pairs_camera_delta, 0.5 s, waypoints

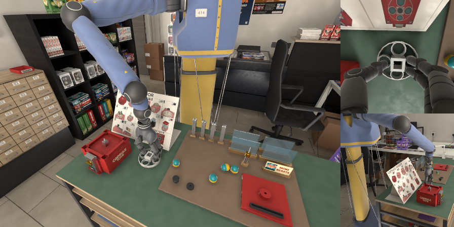R -111 209 807, 3 84 55, 89 23 -40, 47, tips 0 -36 176, 15 34 178, -15 34 178. Base. Camera 650, -2 -84 -55

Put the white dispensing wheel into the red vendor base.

position x=+1 y=+1 z=+1 rotation rx=-0.1 ry=+0.0 rz=+0.0 grip=-16 thumb thumb_x=+0 thumb_y=+11 thumb_z=-1 index index_x=+0 index_y=-8 index_z=-1 middle middle_x=+0 middle_y=-9 middle_z=-1 | base forward=+0 left=+0 turn_left=+0.0
